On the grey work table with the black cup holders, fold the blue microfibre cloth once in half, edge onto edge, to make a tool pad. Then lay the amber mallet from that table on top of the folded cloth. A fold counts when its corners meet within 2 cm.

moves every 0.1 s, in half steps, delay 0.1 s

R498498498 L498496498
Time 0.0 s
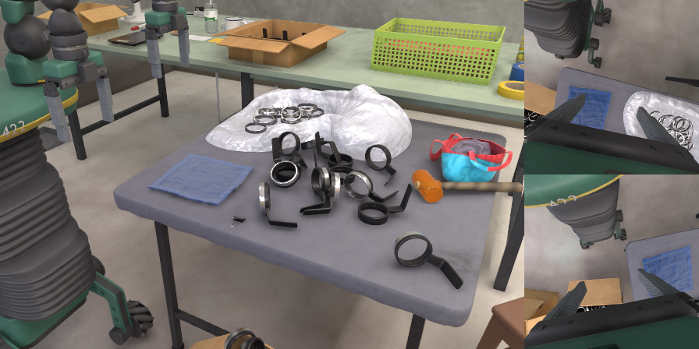C530 R408597470500600500546500589110e341492453 L441588546500600500547500588110e370486540

hold
Re504502487
Re505502479
hold
Re504502487
hold
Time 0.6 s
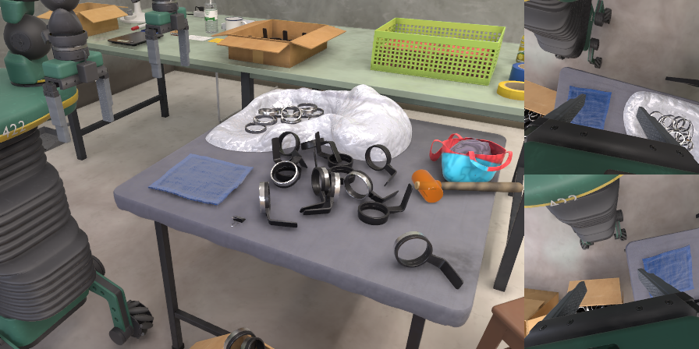C530 R408597470500600500546500589110e342492449 L441588546500600500547500588110e370486540

R498496500
hold
hold
hold
B501506500
B503517500
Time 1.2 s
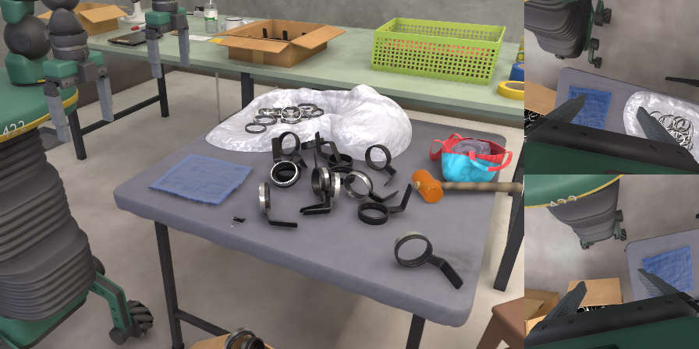C530 R408597470500600500547500589110e343492450 L441587546500600500547500588110e370486541

L501500504 B506531500
B509543500
B510552499
B511557499
B512558500
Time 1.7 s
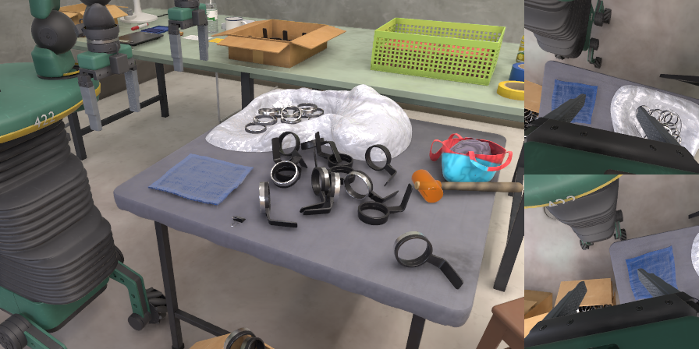C530 R424597490500600500547500588110e358493469 L457588566500600500547500588110e386487560

B511555500
B510548500
B508540500
B506529500
B503515499
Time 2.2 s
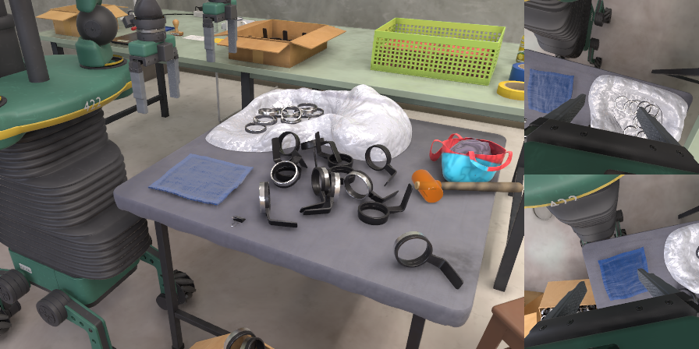C530 R441597510499600499547501588110e373492488 L473588586500600499547501588110e401486579

hold
hold
hold
hold
hold
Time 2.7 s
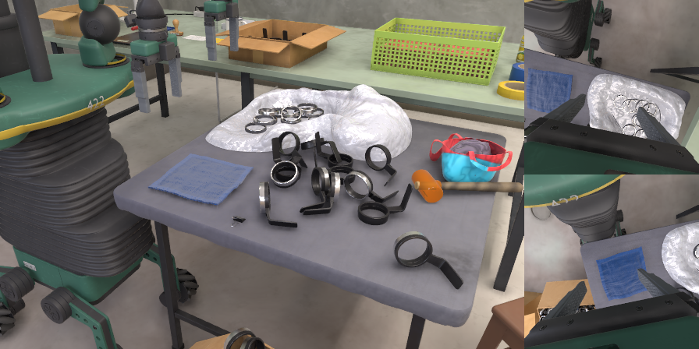C530 R440597509500600500547500588110e374492489 L473587585500600500547500588110e402486580

hold
hold
hold
hold
R505504491500490500460 L502506484500508500460
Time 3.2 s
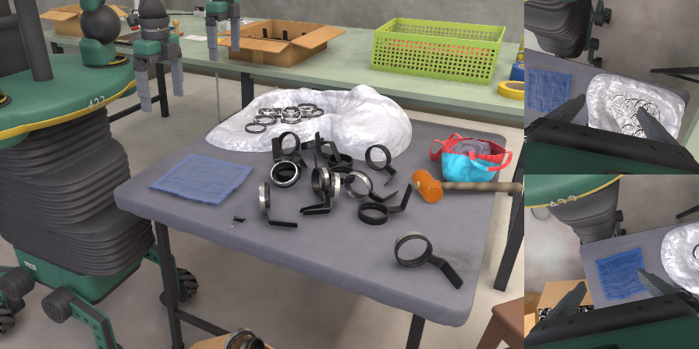C530 R441597510500600500547500588110e374492489 L473588586500600500547500588110e402486580

R514512484500480500460 L505516469500518500460
R523520476500472500460 L509524454500526500460
R526524472500468500460 L512526446500530500460
R527524468500464498461 L513530441500532498467
R528524470500464498500 L513530441500532498500
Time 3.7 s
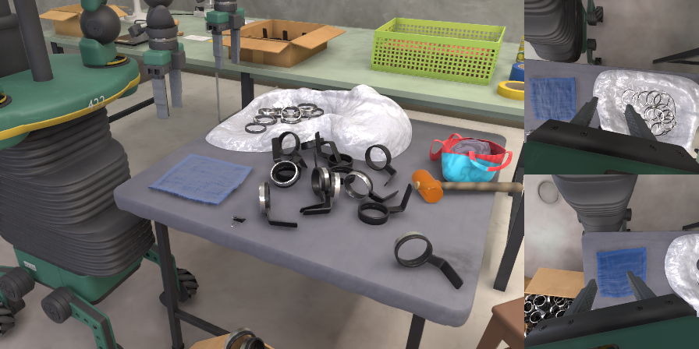C530 R447603504499600500522500597050e381496485 L476595574500600500566500575045e408488578

R528524470500464500500 L511530442500534500500
R526524470500464500500 L513530441500534500500
R528524470500464498500 L513532439500532498500
R528524472500464498500 L511530440500532498500
R526524470500464498500 L511530442498532500500
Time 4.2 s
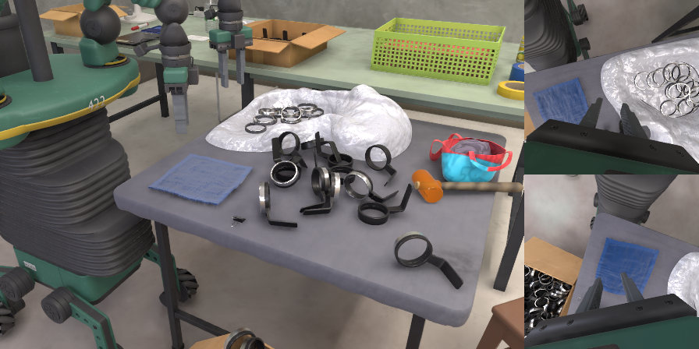C530 R455610496500600500488500599040e389502480 L480604558500600501586500551040e418491574

R528526470500464500500 L513530441498534500500
R528528470500464500500 L513530441500534498500
R526528470500464498500 L513532441500532498500
R524528474500464498500 L513532441500532498500
R523530476500464498500 L511532442500532500500
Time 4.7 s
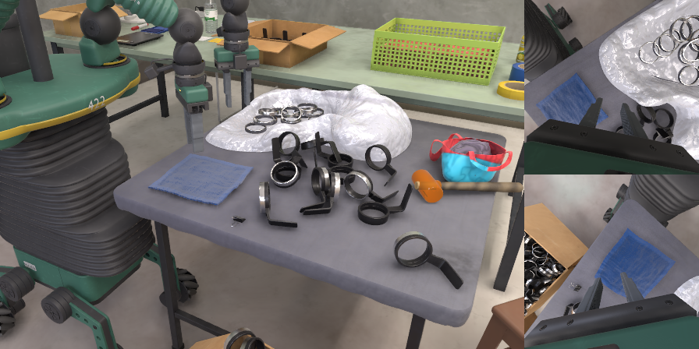C530 R462618488499600500456500590040e396511474 L485613542500600500597500523040e428497569

R521532477500464498500 L512534446500532500500
R521532477500464498500 L510536448498532498500
R519532479500464500500 L511540450498534498500
R517534481500466500500 L511542454500534498500
R515536482500466498500 L510546458500532498500
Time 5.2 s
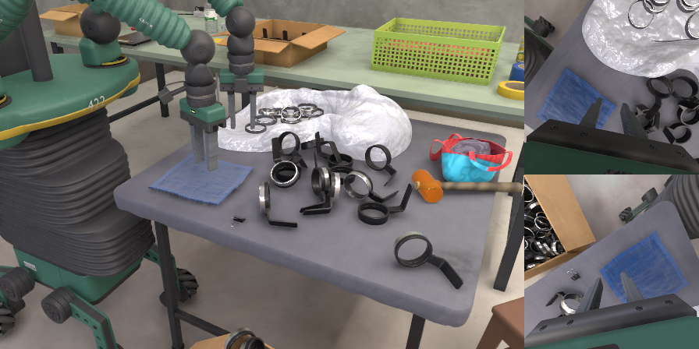C530 R468628483499600500429499570040e402520469 L488625529500600500600500492040e438506563

R513536482500464498500 L508546458500532498500
R512538486500464498500 L507548463500532500500
R510538488500466500500 L505548467500530500500
R509532491500472500500 L504540475498526498500
R505522493500478498500 L503530481498520498500
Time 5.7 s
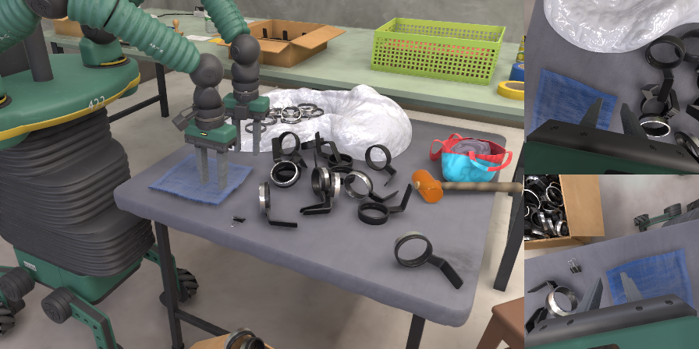C530 R472639479499600500410499545040e406529466 L490638519499600500593501464040e446517557

R501510496500488498500 L500514490
hold
hold
hold
hold
hold
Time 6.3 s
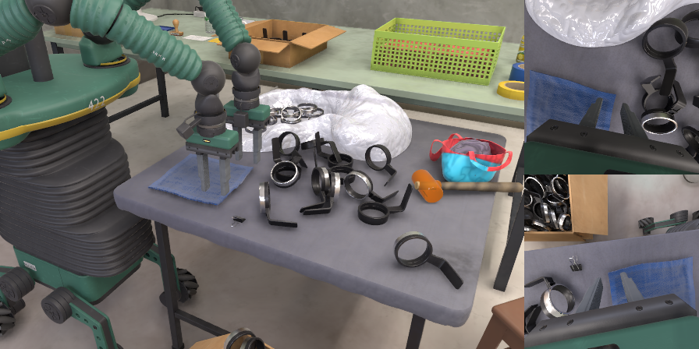C530 R472640478500600500408500540040e407530465 L491640518500600500592500461040e447519556

R498496500
R496494501 L498494502
hold
L498494500
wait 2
R499514508 L494514501
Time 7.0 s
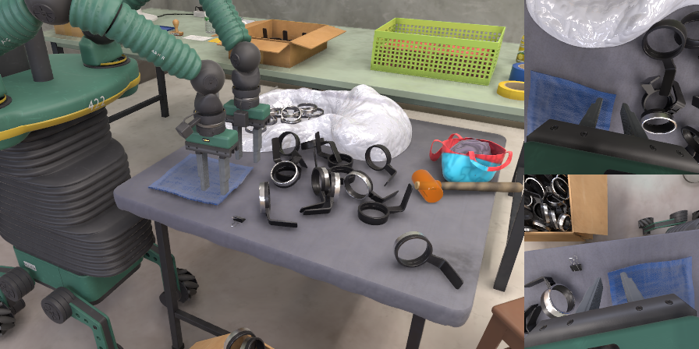C530 R472640478500600500408500540040e407530465 L491640518500600500592500461040e447518557

R498528516 L490530501
R498532514 L492532501
R497526507 L494524501
R498520502 L496520501
R498518500 L496518501
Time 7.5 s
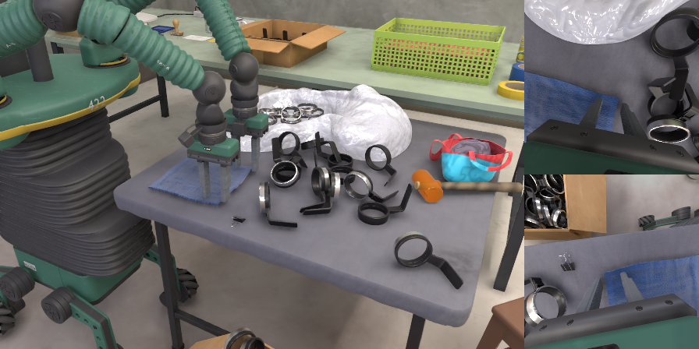C530 R472647481500600500408500540040e409534467 L489647518500600500592500461040e449522555

R498510500 L498510500
L500502500
hold
hold
R496502501500500500492 L496500503500500500492
